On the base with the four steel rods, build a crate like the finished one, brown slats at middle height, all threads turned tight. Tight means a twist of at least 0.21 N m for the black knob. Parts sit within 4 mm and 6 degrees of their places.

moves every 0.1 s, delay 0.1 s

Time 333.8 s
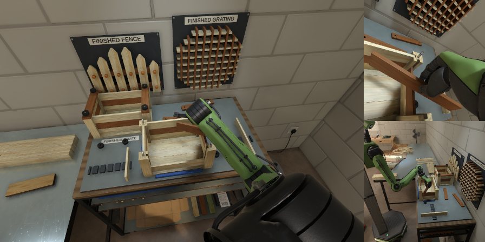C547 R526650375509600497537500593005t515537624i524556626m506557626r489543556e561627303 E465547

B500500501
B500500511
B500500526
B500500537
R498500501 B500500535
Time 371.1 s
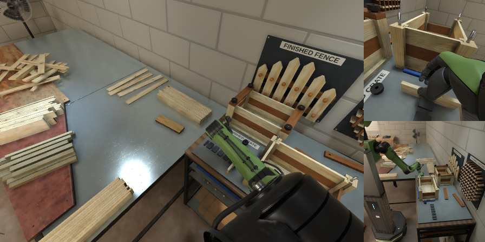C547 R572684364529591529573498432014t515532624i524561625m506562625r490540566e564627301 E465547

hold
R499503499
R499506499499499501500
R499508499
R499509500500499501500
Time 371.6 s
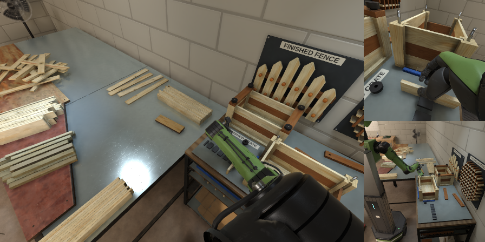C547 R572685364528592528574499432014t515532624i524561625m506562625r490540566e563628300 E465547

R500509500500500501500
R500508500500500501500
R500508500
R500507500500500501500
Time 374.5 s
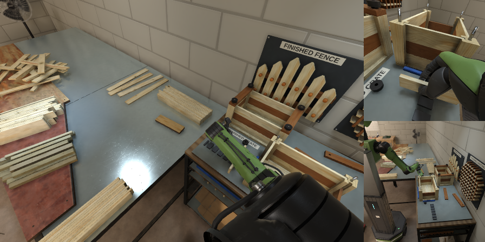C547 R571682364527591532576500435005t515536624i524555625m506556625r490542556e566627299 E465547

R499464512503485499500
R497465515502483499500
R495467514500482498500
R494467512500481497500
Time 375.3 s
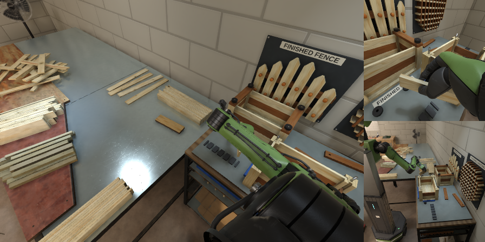C547 R567655374514589544597496476005t515536624i524555625m506556625r490542556e579619300 E465547

R493482502499490497500
R495488501499493498500
R497494501
hold
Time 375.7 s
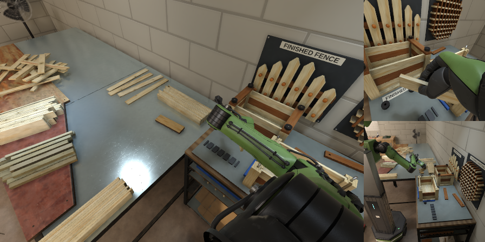C547 R564647375510588546599492494005t515536624i524555625m506556625r490542556e583615301 E465547

hold
hold
R500498500
R500491500e501491499
R500482500e501481499
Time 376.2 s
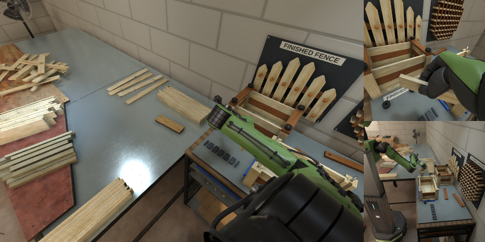C547 R564646375510588546599491494005t515536624i524555625m506556625r490542556e583614301 E465547

R500476499e501476499
R500475498e501476500
R500477499e501477499
R500483500t503512497r500501500e501482499
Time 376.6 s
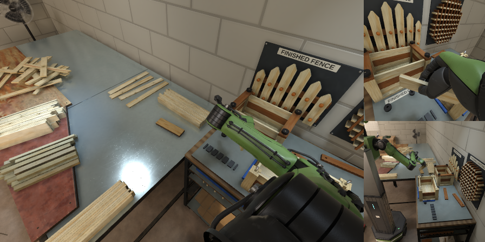C547 R564646375510588546599492494005t515536624i524555625m506556625r490542556e583614301 E465547

hold
R500499500
hold
hold
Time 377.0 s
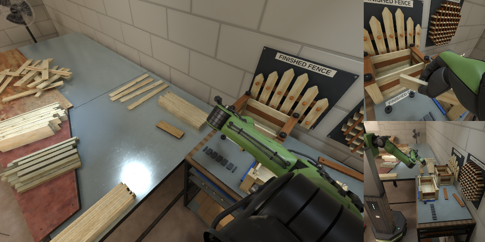C547 R564647375510588546599492494005t515536624i524556625m506556625r490543556e583615301 E465547

hold
B500500498
B500500490
B500500477
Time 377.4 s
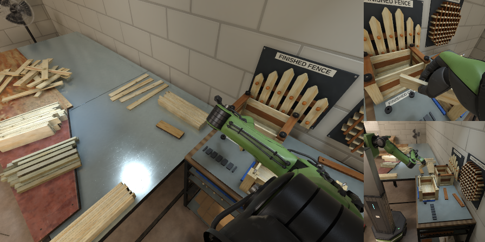C547 R564647375510588546599492494005t515536625i524556625m506556625r490543556e583615301 E465547

B500500463
R502500499 B500500451
B500500441
B500500433
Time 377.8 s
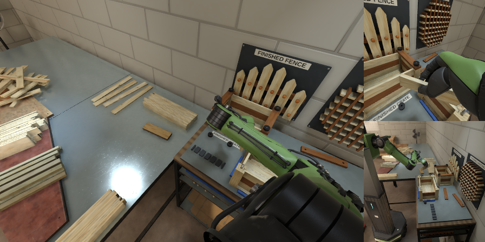C547 R564647375510588546599491494005t515536625i524556625m506556625r490543556e583615300 E465547

B500500428
B500500425
R500499499501500500500 B500500424
B500500424
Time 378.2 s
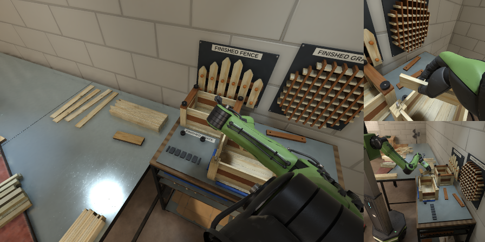C547 R564647375510588546599492494005t515536625i524556625m506556625r490543556e583615300 E465547

B500500427
B500500433
B500500441
Rt501512496 B500500451
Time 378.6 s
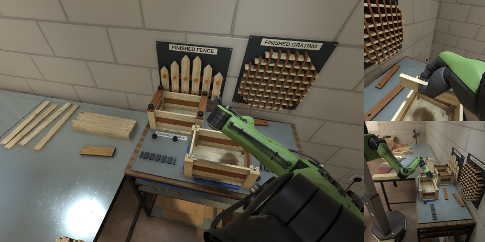C547 R564647375510588546599492494005t515536625i524556625m506556625r490543556e583615300 E465547

B500500462
B500500475
R499500501 B500500488
R498499501499500500500
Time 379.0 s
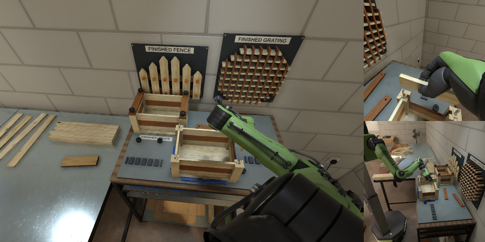C547 R564647375510588546599492494005t515536624i524556625m506556625r490543556e583615301 E465547

hold
hold
hold
hold
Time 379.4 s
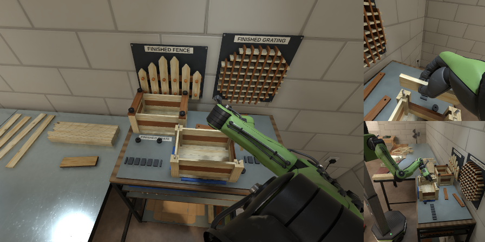C547 R564647375510588546599492494005t515536624i524556625m506556625r490543556e583615301 E465547

R504505497499502499500
R507511496498503499500
R506520497497504501500
R503526499496504503500
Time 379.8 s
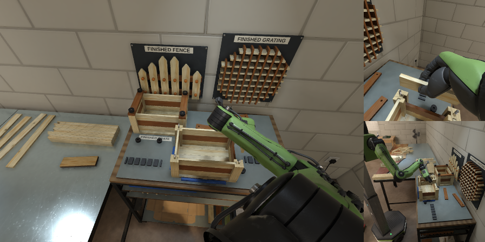C547 R566651374512590543599491490005t515536624i524556625m506556625r490543556e582617300 E465547

R500525500496502503500
R499521500498501502500
R500515500499501502500
R500510499
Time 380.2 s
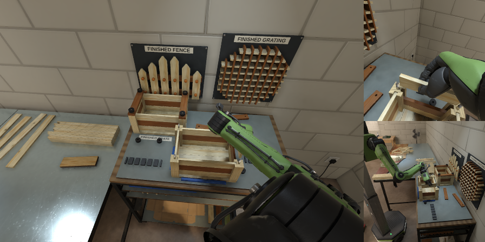C547 R566661373510592539599495488005t515536624i524556625m506556625r490543556e579620298 E465547

R500507499500500501500
R500506499
R499503500
hold
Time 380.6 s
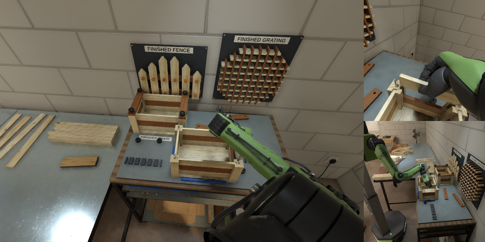C547 R566663373509592539599496488005t515536624i524556625m506556625r490543556e579621297 E465547

hold
hold
R500502501499500500500
R500504502
R500505502
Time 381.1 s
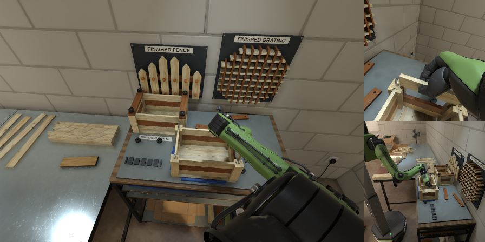C547 R566664374508592538599496488005t515536624i524556625m506556625r490543556e578621298 E465547

R500506500500500501500
R499505500
R499502499
R500500498
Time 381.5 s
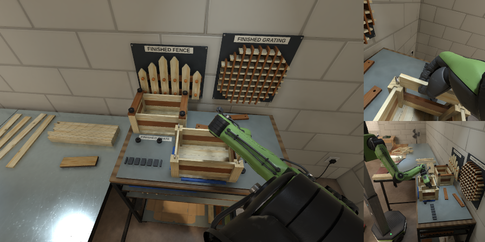C547 R566666374507592538599497488005t515536624i524556625m506556625r490543556e578621297 E465547

R501501496
R500501498
R498502500499500500500
R499503500
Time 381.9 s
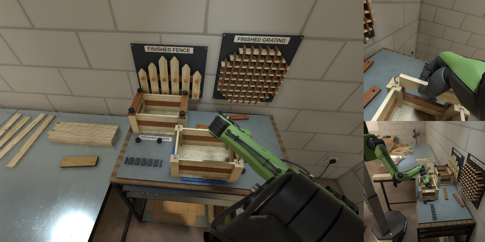C547 R566667373507592537599497488005t515536624i524556625m506556625r490543556e578622297 E465547

R501504500
R501503500500500500500
hold
hold
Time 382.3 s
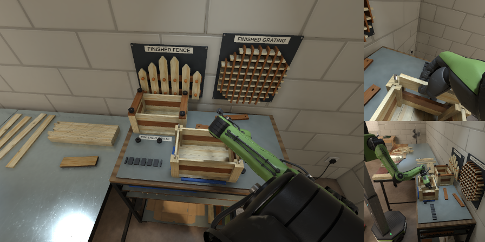C547 R566668373507593537599497488005t515536624i524556625m506556625r490543556e578622297 E465547

R499500500
R499505500e500505500
R499513500e500514500
R499520500e500520500
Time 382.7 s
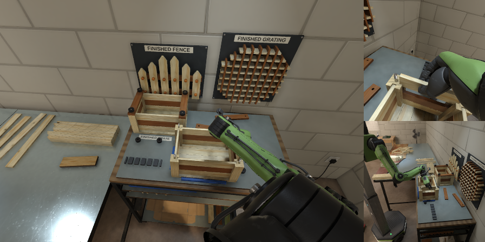C547 R566668373507593537599497488005t515536624i524556625m506556625r490543556e578622297 E465547

R499521500e500521500
R499516500500500500500e500516500
Ri499494498
hold
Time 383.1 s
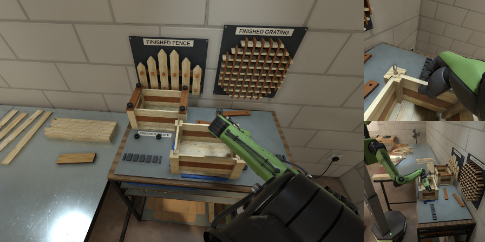C547 R566668374507593537599498488005t515536624i524556625m506556625r490543556e577622297 E465547

hold
hold
hold
Rt501507498i499496499m500497499
Rt500501500i500499500m500499500
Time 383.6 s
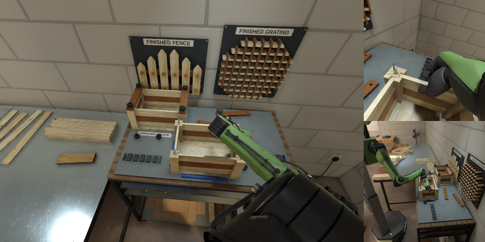C547 R566668374507593537599498488005t515536624i524556626m506557625r490543556e577622297 E465547

R500500499t500499500i500501500m500501500
Rt500497500i500503500m500503500
R500500500t500497500i500504500m500504500
Rt500493500i500508500m500507500r500499502
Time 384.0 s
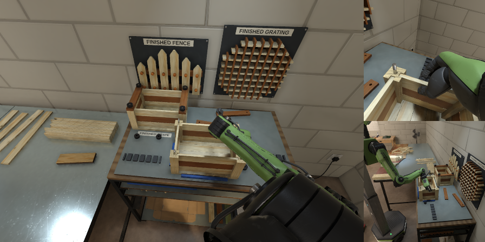C547 R566668373507593537599497488011t515533625i524559626m506560626r490543556e577622297 E465547

Rt500495500r500499505
Rr500499505
Rr500499506
Rr500499505
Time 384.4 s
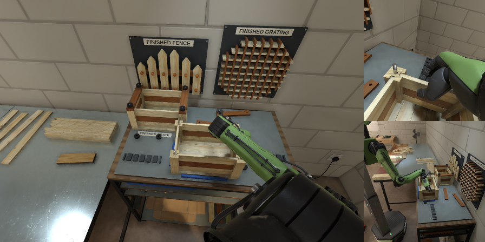C547 R566668373507593537599497488022t515528625i524565626m506565626r490542562e577622297 E465547

Rr500499504
hold
R500498500
R500495500500500499500
R500491500
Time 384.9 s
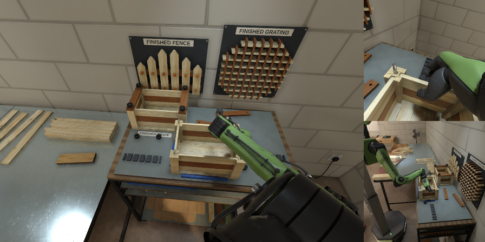C547 R566667373507593537599497488022t515528625i524565626m506565626r490541566e578622297 E465547

R499488500501500498500
R499483502501499498500t500494500i500506500m500507500
R499477505500498497500t500485500i500515500m500515500
R498474511498494496500t500485500i500514500m500515500
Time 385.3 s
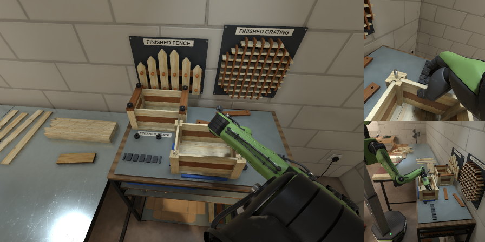C547 R566661374509592538599495489029t515525625i524569626m506569626r490541566e579620299 E465547

R497476521495489496500i500509499
R497482528493486497500
R498488531491485497500
R500493530491485497500
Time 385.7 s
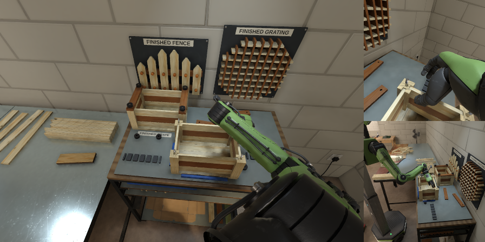C547 R565652383508594532599489506053t515512625i524581625m506581626r490541566e576616306 E465547

R501496529491485497500
R501497527491484497500
R500499525490484497500
R499501523490485498500
